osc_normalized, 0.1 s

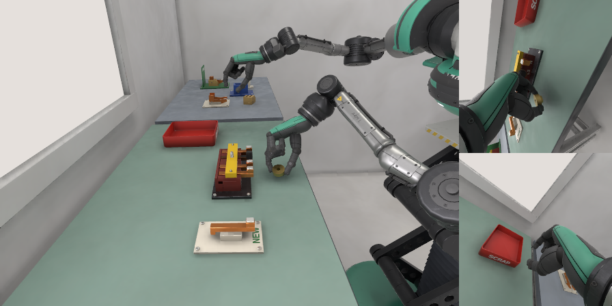R 593 -356 171, 42 -7 -90, 89 -16 43, 15, tips 15 25 124, 15 68 125, 6 44 74, -10 40 66, -21 39 60. L 488 -34 28, 18 43 -88, -90 43 3, 13, tips 15 -28 124, 15 -68 125, 7 -45 62, -10 -43 56, -22 -42 51. Base. Camera 605 601 378, 1 -90 -43, -100 1 -5

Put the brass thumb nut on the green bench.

[0.000, 0.000, 0.000, 0.000, 0.000, 0.000, 0.68, 0.000, 0.000, 0.000, 0.000, 0.000, 0.000, 0.000, 0.000, 0.000, 0.000, 0.000, 0.000, 0.000, 0.000, 0.000, 0.000, -0.004, -0.004, 0.117, -0.047, -0.009, 1.00, 0.000, 0.000, 0.000, 0.000, 0.000, 0.000, 0.000, 0.000, 0.000, 0.000, 0.000, 0.000, 0.000, 0.000, 0.000, 0.000, 0.000, 0.000]
